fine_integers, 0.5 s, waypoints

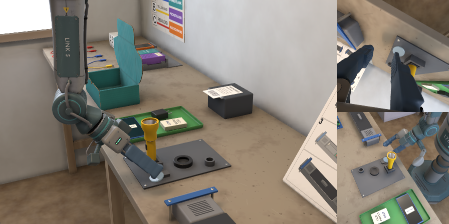R 530 -93 52, 65 -20 -73, 2 97 -25, 48. Camera 209 -918 590, 38 83 -41, 90 -43 -2
53010,-9317,5236,-941,24117,-3110,4760

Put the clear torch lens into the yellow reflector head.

53161,-8246,5733,-4711,28612,-871,4753
